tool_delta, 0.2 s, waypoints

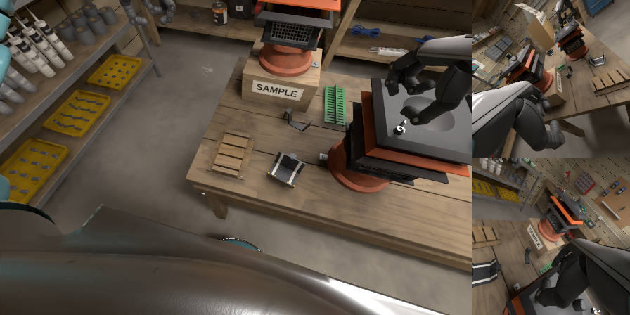R 273 228 222, 0 100 1, -15 -1 99, 17, tips 20 24 106, 17 69 108, 6 44 74. L -193 232 479, 0 100 0, -99 0 -17, 15, tips 17 -26 106, 17 -68 107, 6 -44 74. Base. Camera 513, 0 88 47, 100 0 0

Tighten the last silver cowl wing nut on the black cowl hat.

R538540489498501481498t497501500i500499500m500500500 L500500500t500500500i500500500m500500500 B500500500
